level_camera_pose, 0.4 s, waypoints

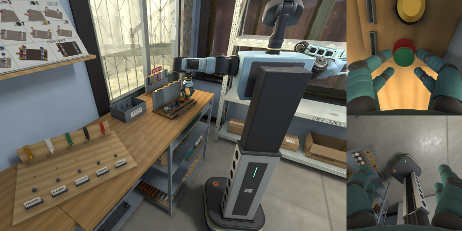R 822 405 1155, 0 100 0, 67 0 -74, 112, tips 19 -66 131, 19 66 131, -19 66 131, -19 -66 131. L 126 611 1357, 0 100 0, -86 0 51, 38, tips 19 27 131, 19 -27 131, -19 -27 131, -19 27 131. Base. Camera 676, 0 52 86, 100 0 0
R706601539500600500567500426112t500500500i500500500m500500500r500500500 L531653589500600500414500551038t500500500i500500500m500500500r500500500 B500500500

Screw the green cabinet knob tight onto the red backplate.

L528653590500600501413500451038t500501500r500499499
